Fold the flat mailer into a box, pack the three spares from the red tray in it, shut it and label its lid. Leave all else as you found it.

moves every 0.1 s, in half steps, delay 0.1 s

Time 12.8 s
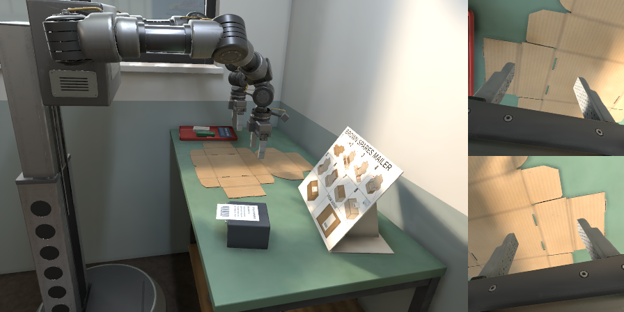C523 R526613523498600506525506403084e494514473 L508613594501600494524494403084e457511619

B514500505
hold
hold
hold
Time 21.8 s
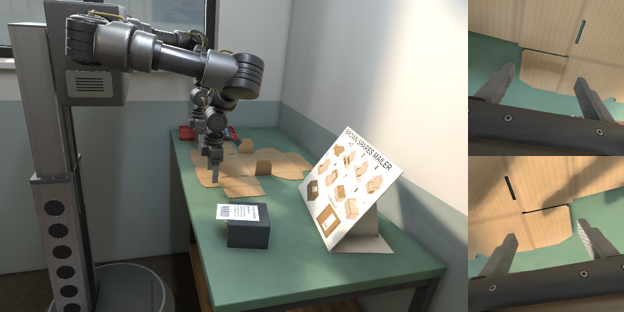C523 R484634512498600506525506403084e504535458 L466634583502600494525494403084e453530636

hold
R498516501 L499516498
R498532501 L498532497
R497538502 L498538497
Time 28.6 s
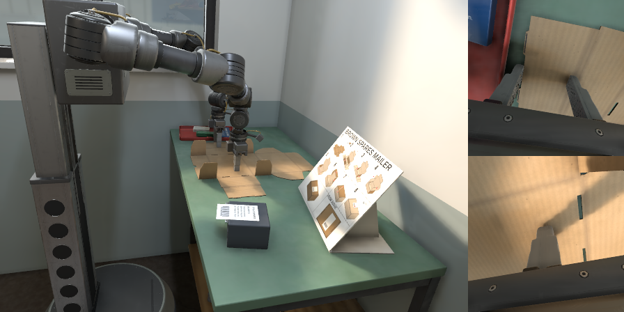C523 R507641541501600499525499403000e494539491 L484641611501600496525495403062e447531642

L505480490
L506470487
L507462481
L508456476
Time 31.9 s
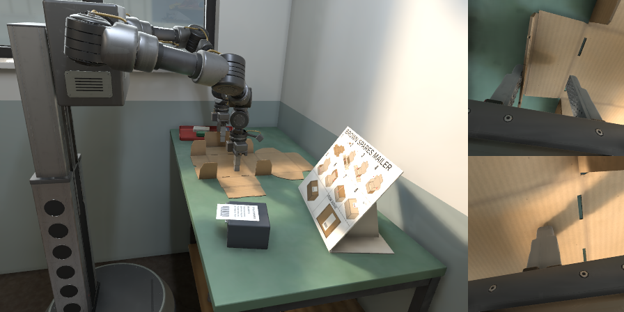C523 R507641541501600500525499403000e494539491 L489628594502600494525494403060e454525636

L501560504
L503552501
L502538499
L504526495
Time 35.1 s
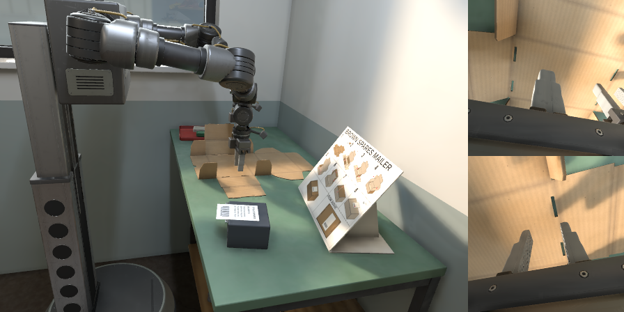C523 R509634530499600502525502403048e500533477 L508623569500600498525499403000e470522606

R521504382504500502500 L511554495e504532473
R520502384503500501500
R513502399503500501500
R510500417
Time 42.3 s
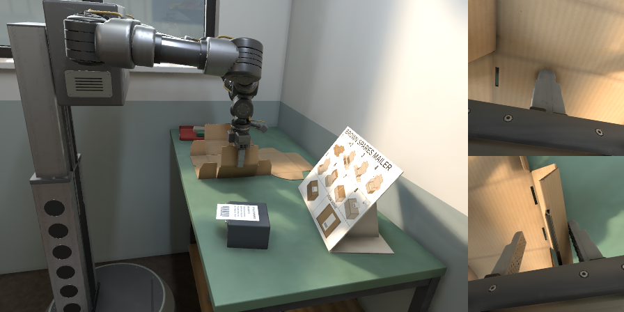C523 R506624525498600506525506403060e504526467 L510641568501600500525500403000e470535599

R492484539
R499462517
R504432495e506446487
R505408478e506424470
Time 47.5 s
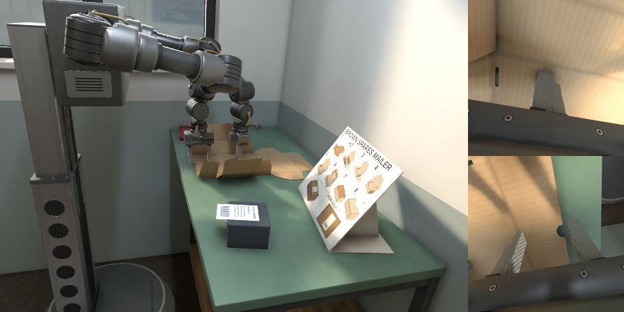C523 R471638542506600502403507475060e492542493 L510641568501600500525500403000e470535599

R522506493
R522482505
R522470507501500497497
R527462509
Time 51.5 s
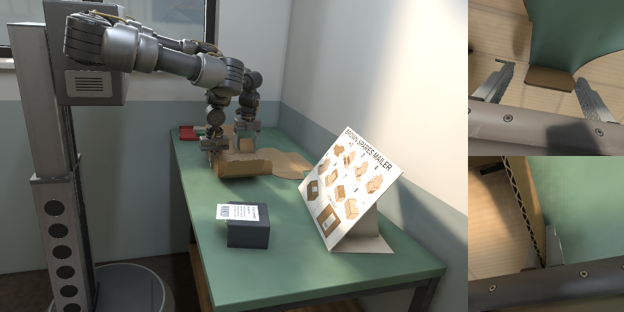C523 R483641544501600501403501474003e493542492 L517633589500600500597500525086e466539610

hold
hold
L504504502
hold
L504504502
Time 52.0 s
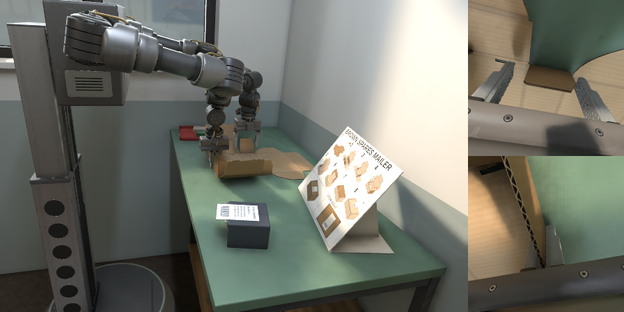C523 R483641544501600501403501474003e493542492 L517633589500600500597500525086e466539609

hold
hold
hold
L498502501
L496502501
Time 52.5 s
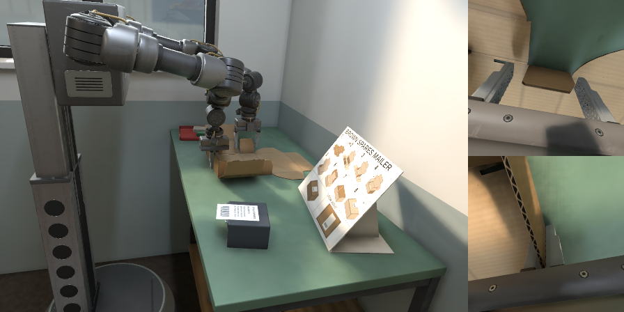C523 R483641544501600501403501474003e493541492 L517633589500600500597500525086e466540609

L494498499
L493494497500498500504
L491484497499500503500
L483478496499500506504
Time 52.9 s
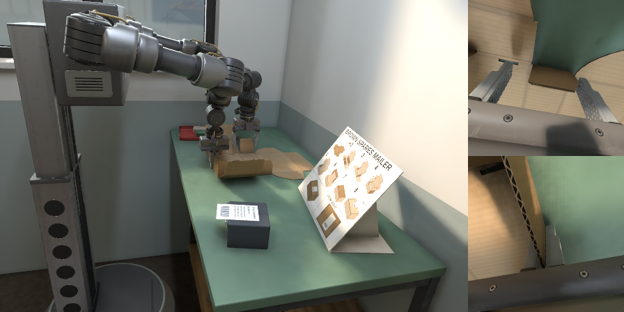C523 R483641544501600501403501474003e493542491 L516632588500600500597500526090e466539611

L477474494
L473472491499500506500e494476523
L467474490497500507500e497470521
R500514500 L464478488498500508500e496468517
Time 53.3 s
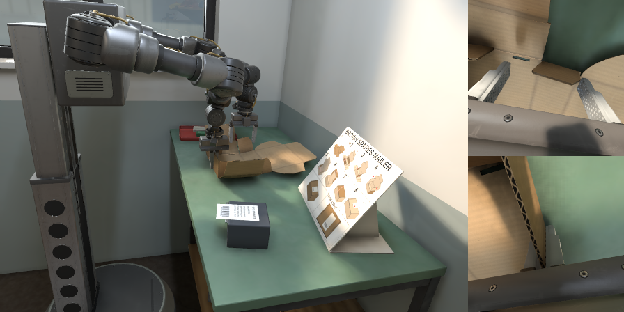C523 R483641544501600501403501474003e493542491 L511625587498600500597502526095e465534616

L459484488498500508500e498468516
L454490487498500511500e495476515
L452496488e498476511
L451504487497500509500e496480512
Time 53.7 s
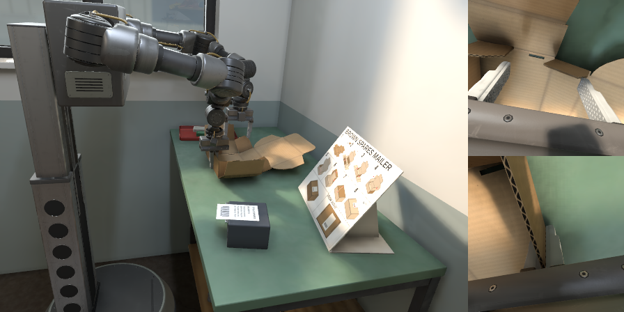C523 R483641544501600501403501474003e493542491 L506621585497600500597503526095e464528619

L452510486e498484508
L454516487497500507500e497496509
L457524490498500504500
L463528491498500501496
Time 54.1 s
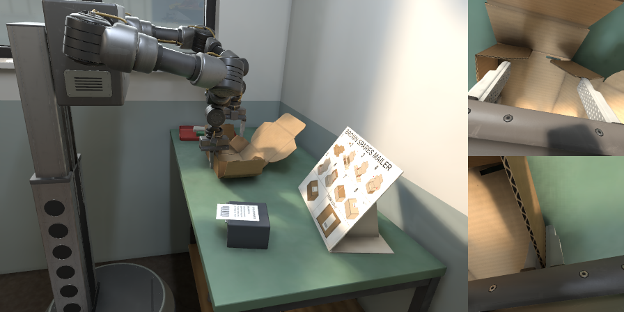C523 R483641544501600501403501474003e493542492 L498620582497600500596503526094e463523622

L471532492499500498500
L481532493500502500492
L488532496
L492530498
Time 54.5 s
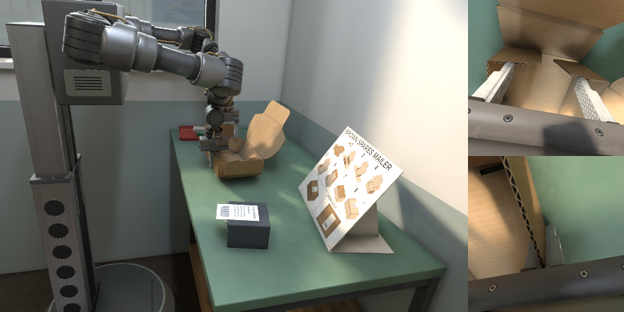C523 R483641544501600501403502474003e493541492 L493622581503600502596497526085e462525625

L496530501495500508500
R500514500498502504515 L497530502
hold
L499528503
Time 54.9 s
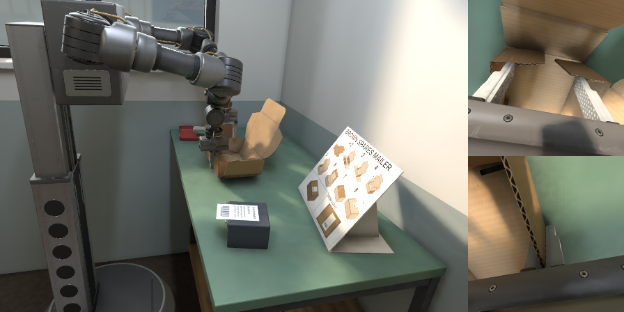C523 R483641544502600501403502474003e493541492 L492622580504600502596496526085e461526625

hold
hold
hold
R509508503
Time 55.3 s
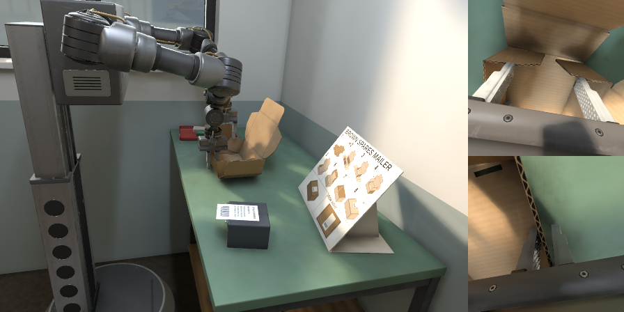C523 R482641543500600500403500474017e493542492 L491622580503600501596496526085e461526625

R511480502
R512446504
R511412502
R512398497500496500503
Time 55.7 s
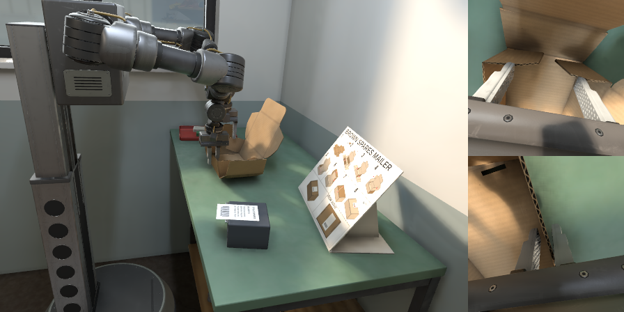C523 R483634543500600500403500475018e494539491 L492622580503600502596496527085e461526625

R525400479502480499500
R539414458502462496500
R552434437501444494500e531426427 Le499516498
R561450425503436493500e529434412
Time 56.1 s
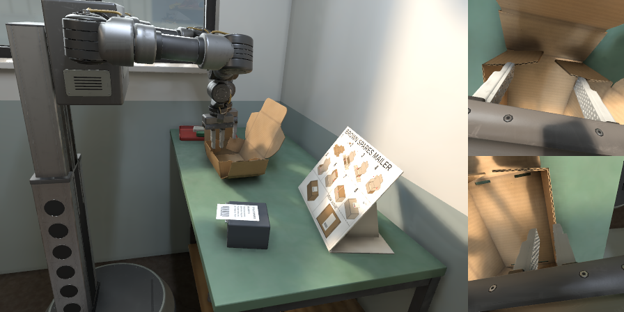C523 R488615538503600502409503458021e499525484 L492622580503600501596496526085e461525625

R565464417502432492500
R564476415501432490500
R568488413500430488500
R569496412500430488500
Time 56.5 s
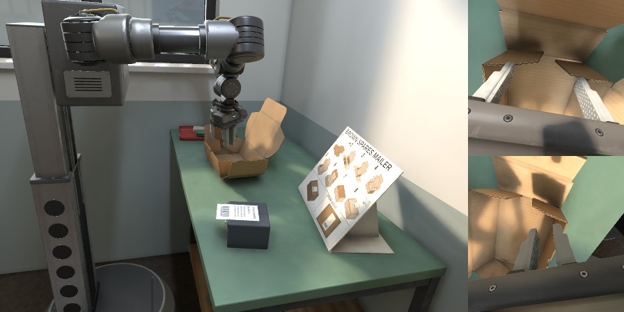C523 R499608521508600506438509422021e504514466 L492622580503600501596497526085e461526625

R571500411500430488500
R568504413498432487500e496482402
R560518416496430486500
R548536423495430484500
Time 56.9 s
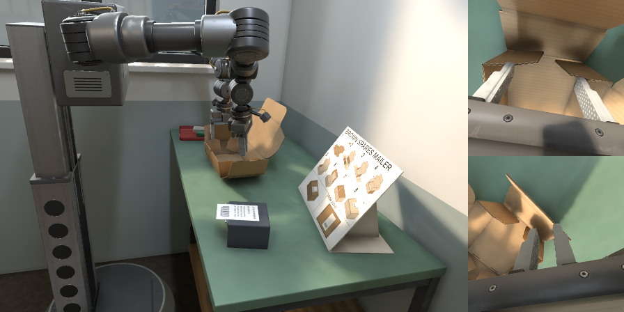C523 R512607503513599510482513402021e505510445 L492622580503600502596497526085e461526625

R531554442495436484500
R515560461495450489500
R508542483497470492500
hold
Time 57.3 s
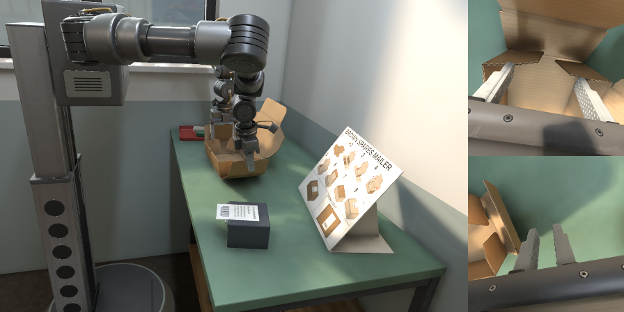C523 R517617491517598513523509403021e503514432 L492622580503600502596497526085e461526625

R505504504
hold
hold
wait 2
R508506505
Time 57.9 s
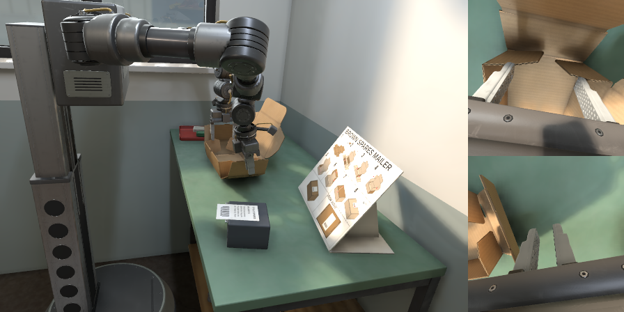C523 R517618491518597514525509404021e503515431 L492622580503600501596497526085e461526625

hold
hold
hold
R515476516502518506509
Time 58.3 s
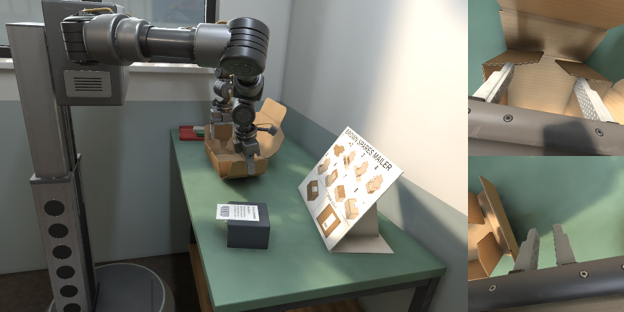C523 R517618491518597514525509404021e503516431 L492622580503600501596497526085e461526625

R520452535502540511500
R509444561503558515500e508462559
R484460577502566518500e509478580
R462480589502568518500e508494586
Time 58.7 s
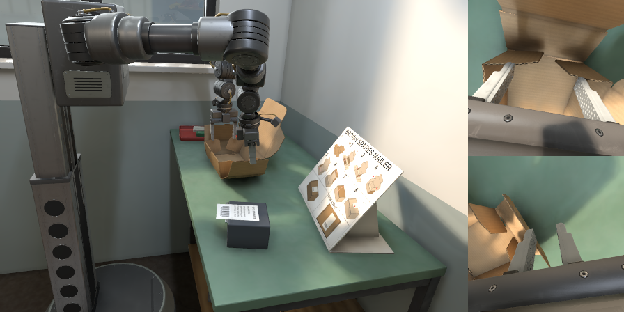C523 R517608501514599510490512401030e505510441 L492622580503600501596497526085e461526625

R446498590503566515500e504508595
R440506587502566513500
R438508588499566513500
R438516588499566513500
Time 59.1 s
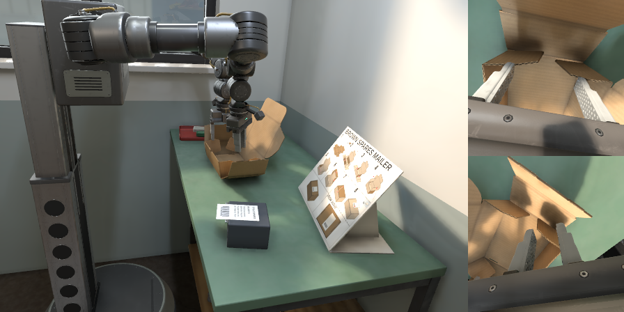C523 R506607516509599507451511413030e505511455 L492622580503600501596497526085e461525625

R438524588499566513500
R438534581498564511500
R438544576498564511496
R445558569497560509500
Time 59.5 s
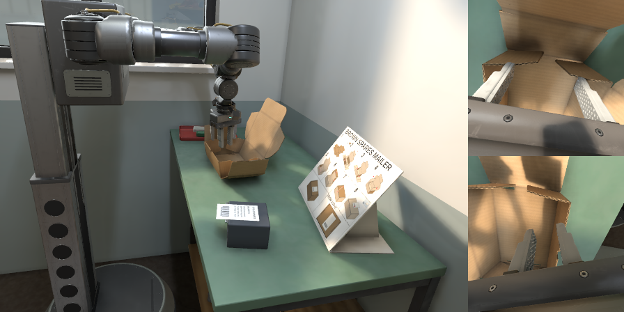C523 R493612533504600503418505443030e503518474 L492622580503600501596497526085e461525625

R455572560495552508500
R476588540498530504500e473562551
R496598519
R509594506500502500500
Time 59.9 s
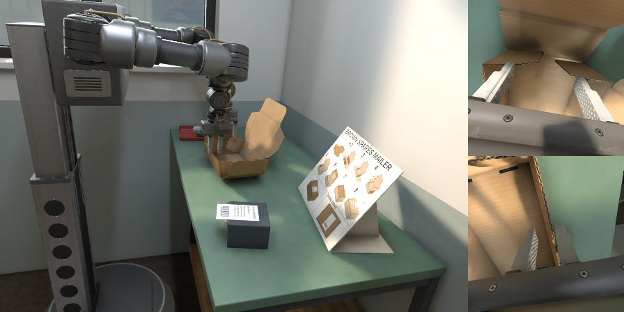C523 R484627543500600500405500470026e497531488 L492622580503600501596497526085e461525625

R511578502500500500492
R513554501
R512536504500500500482
R511524502
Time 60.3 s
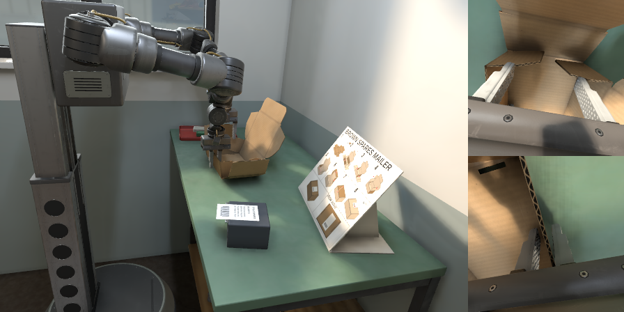C523 R485640543500600500405500470012e494541491 L492622580504600501596496526085e461526625

R504518499
R502518499499500503500
hold
hold
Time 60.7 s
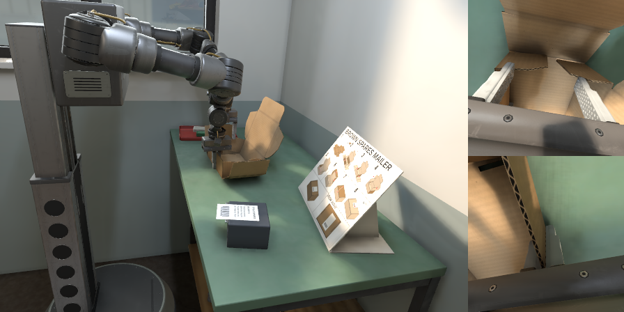C523 R486641543501600501405501469003e493542491 L491623580503600501596496526085e461526625

L502518503
L508490505496496512500
L519462507495492518500
L551456517495492515500
L580472527
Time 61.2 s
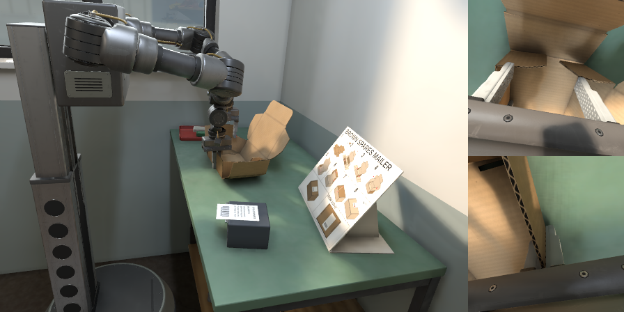C523 R486641543501600500405501469003e493542491 L493619581498600500596502529086e462524625

L596508533
L591538534499500498504
L563560524501500494500
L532566513e507538474
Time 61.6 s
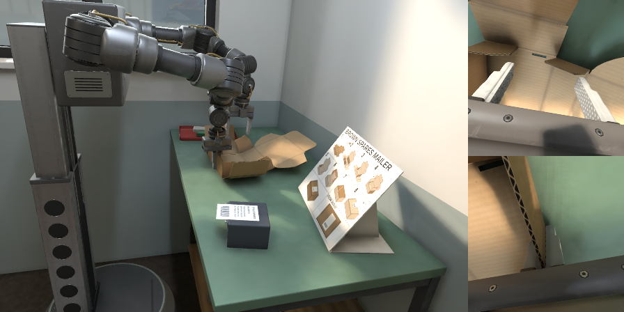C523 R486641543501600500405501469003e493542491 L511620587496600498595504530090e466526615

L511546502502500496500e503524486
L504522502e499506496
Le498498501
hold
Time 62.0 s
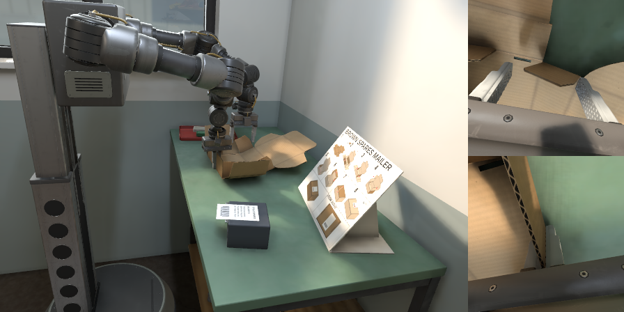C523 R486641543501600500405501469003e493542491 L513627588498600500595502530090e467529613

hold
hold
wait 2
L498500497499500503504
L491496494498498504500
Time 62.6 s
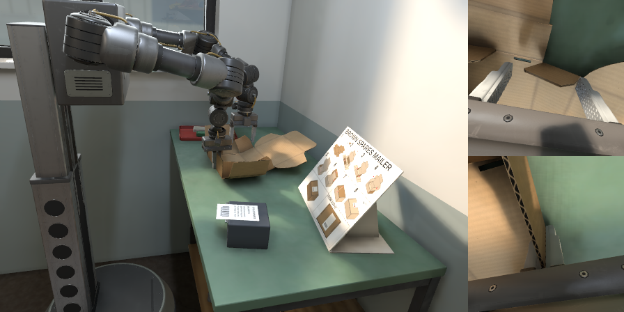C523 R486641543501600500405501469003e493542491 L512627588498600500595502530090e467529613

L482488490498498504500
L475482490499500506500
L469482489499500506500
L468486487499500506500
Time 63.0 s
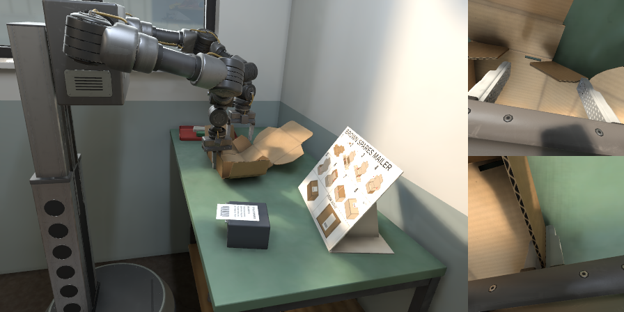C523 R486641543501600500405501469003e493542491 L508624586496600499595505531094e466527615

L464492488499500506500
L462496486
L462502486
L462506486
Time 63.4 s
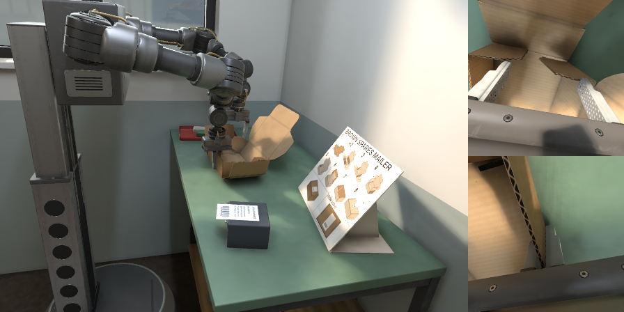C523 R486641543501600500405501469003e493542491 L501621583494600498595506531094e465525619

L466512489499500498500
L471516488501500494496
L477518491503500493500
L486518493501500494492
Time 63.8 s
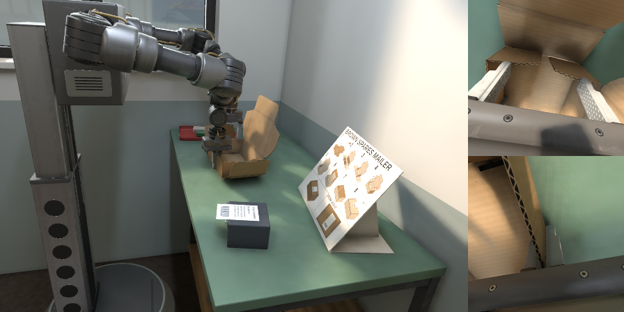C523 R486641543501600500405501469003e493542491 L494622580498600500595502531091e462526623

L492516495501500497500
L496516498
L497516499
R502518499499502503515 L497516499
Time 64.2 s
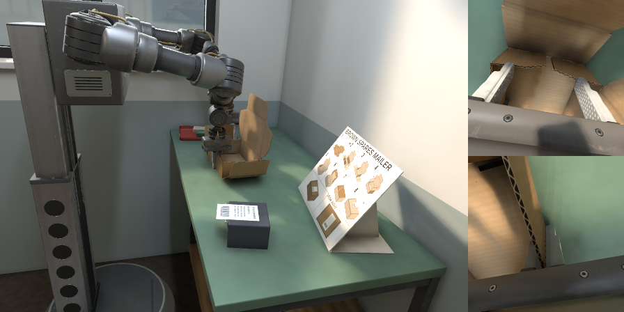C523 R486641543501600500405501469003e493542491 L493624580501600501595499531086e462528624

hold
hold
hold
hold
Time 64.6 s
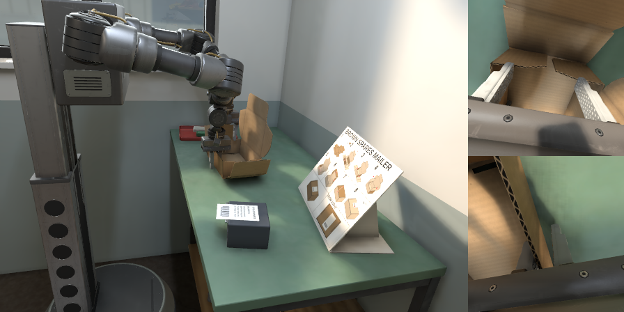C523 R485641543500600500405500470016e493542491 L492623579500600500595500531086e462528624

hold
R510516501500500500500
hold
R510510501
R510482501
R512448500
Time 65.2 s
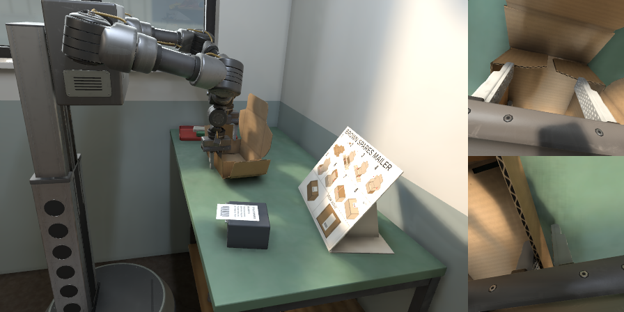C523 R485641543500600500405500470016e493542491 L492623579500600500595500531086e462528624

R511414498
R510398493500494500500
R522402476502480499500e527420468
R539414458502462496500 Le502504496
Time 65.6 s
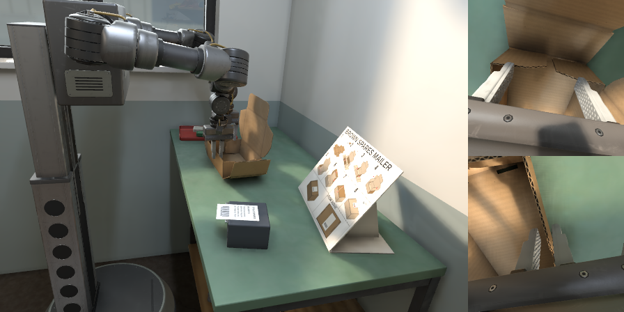C523 R487623542501600501406501467018e498528486 L492623580500600501595499531086e462528624

R554434436503446493503
R562450426503436493500
R566466419502430492500
R570474417502430489500
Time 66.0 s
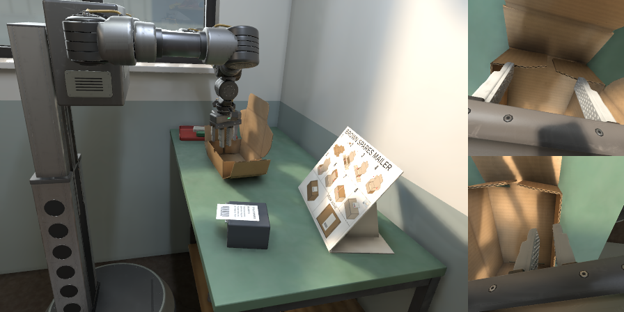C523 R496611531504600503421505439021e503518474 L492623580500600501595500531086e462527624

R571486415502430489500
R570494414500432488500
R570500414498432487500
R570502414498430487500e496482410
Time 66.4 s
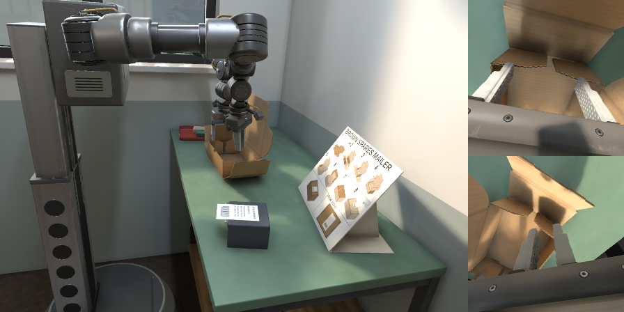C523 R509607514509599508459511410021e505512454 L492623580500600501595500531086e462527624

R562518419497430485500e493490416
R551534424496430483500
R532552443496436486500
R515558461497448488500
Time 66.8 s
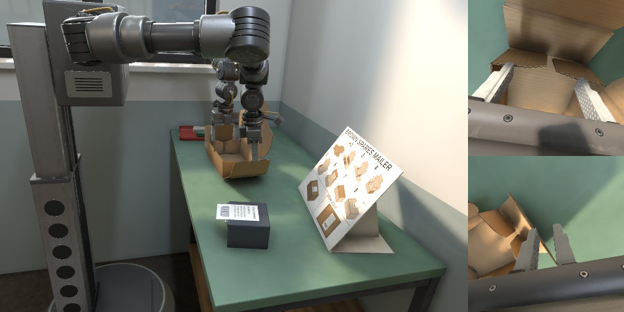C523 R521610497514598512506511401021e504510437 L492623580500600501595500531086e462527624

R505542482497470492500
R503518493
hold
hold
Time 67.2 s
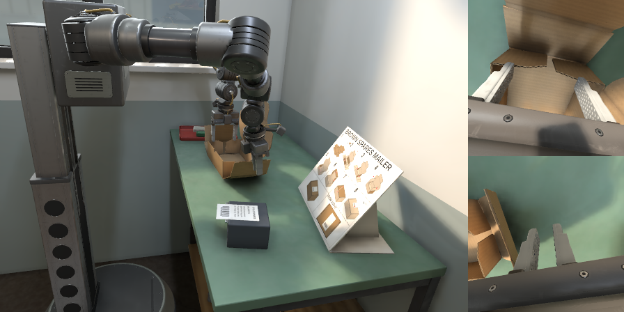C523 R523618492517598514531508405021e504515433 L492623580500600501595500531086e462527624

hold
hold
R500500500
hold
hold
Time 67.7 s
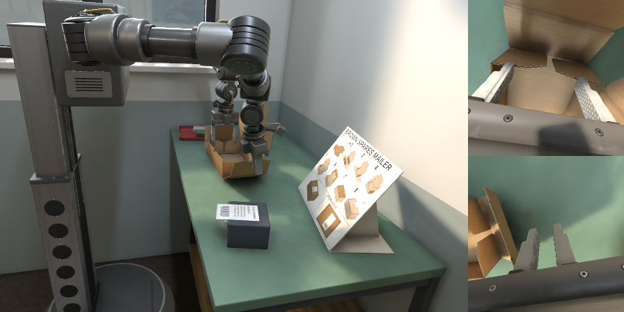C523 R523618492517598514531508405021e504515432 L492623580500600501595500531086e462527624

hold
R500522519500498500500
R498544534
R494564542
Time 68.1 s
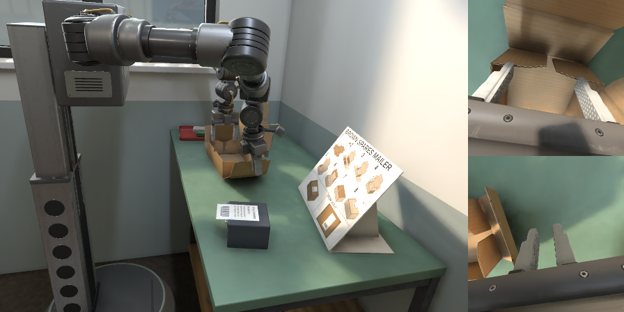C523 R522620494517598514531508405021e504516433 L492623580500600501595500531086e462527624

R493570540
R490560540
R489544538e501532542
R491522537503500501500e501514531
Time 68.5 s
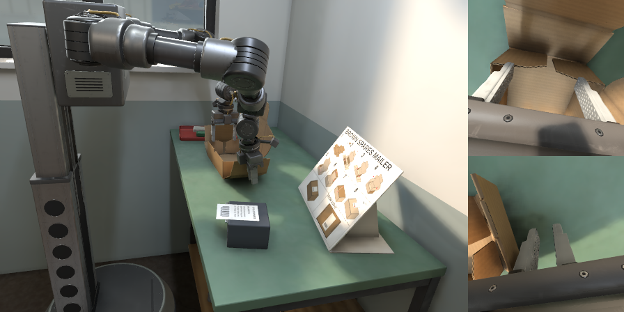C523 R520633503517598514531508405020e505527444 L492623580500600501595500531086e462527624

R492506532504500502500
R494492523507500503500
R494484523509500503500
R494482523511498502500
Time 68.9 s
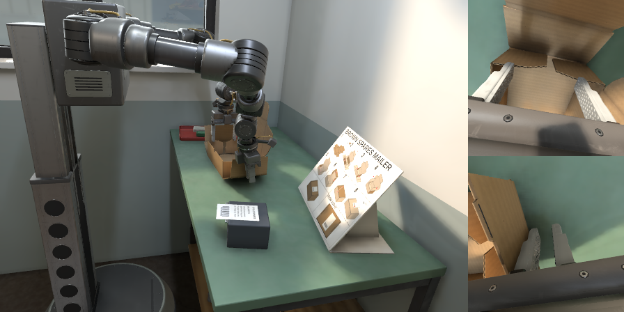C523 R519632506516597517531512406019e505527446 L492623579500600501595500531086e462527623

R494482523511498502505
R495484522512498504500
R494488520513500506510
R494492520516500506500
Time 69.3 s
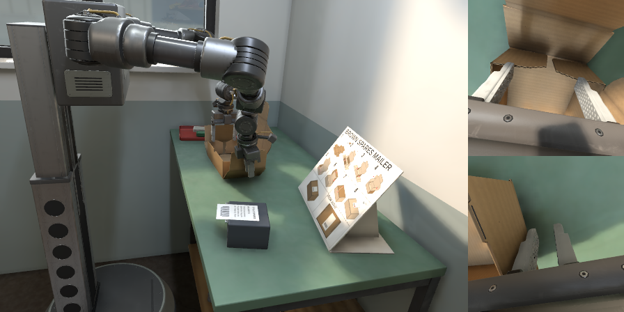C523 R518628509513596524531519407028e505526443 L492623579500600501595500531086e462527623

R495492522518500505509
R497486521520498506500
R497476521520500506510
R494472528518500505500
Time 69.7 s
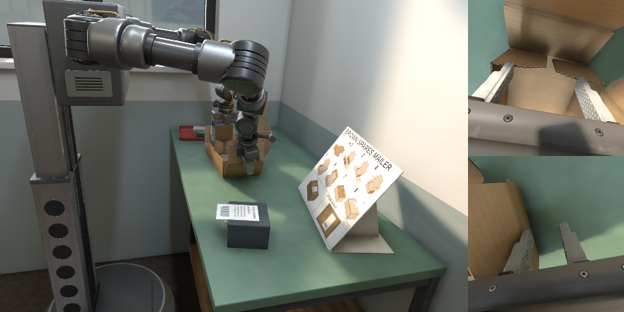C523 R516625513509593536530532410044e504527437 L492623580500600501595500531086e462527624

R489476538515500505500
R487482546515500505500
R487490549513500506500
R487496549509500503500e504504524
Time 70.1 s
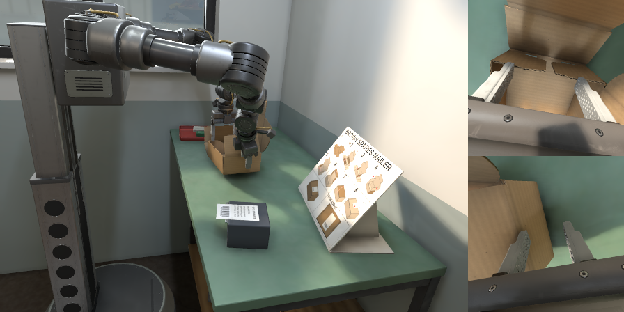C523 R514621521507589546528542414048e504528435 L492623580500600501595500531086e462527624

R485504550
R484512556501500497500
R488518551497502492500
R492518543490504485500
